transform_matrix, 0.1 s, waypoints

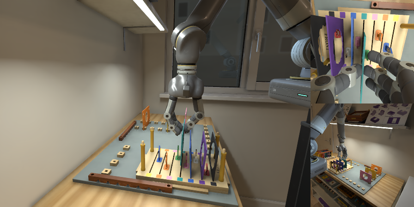R 536 61 163, 0 -4 -100, 97 -24 1, 0, tips 0 -10 175, 30 18 178, 0 10 176, -30 18 178. Base. Camera 652 612 361, -3 -98 -21, -100 3 1
matrix: 0.241 0.971 0.000 0.536 0.970 -0.241 -0.036 0.061 -0.035 0.009 -0.999 0.163; gripper: 0.000; thumb: 0.000 -0.010 0.175; index: 0.030 0.018 0.178; middle: 0.000 0.010 0.176; ring: -0.030 0.018 0.178
base: 0.000 0.000 0.000

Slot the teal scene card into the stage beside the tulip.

matrix: 0.241 0.970 0.000 0.543 0.970 -0.241 -0.036 0.090 -0.035 0.008 -0.999 0.158; thumb: 0.000 0.000 0.171; middle: 0.000 -0.003 0.170
base: 0.001 0.000 0.000
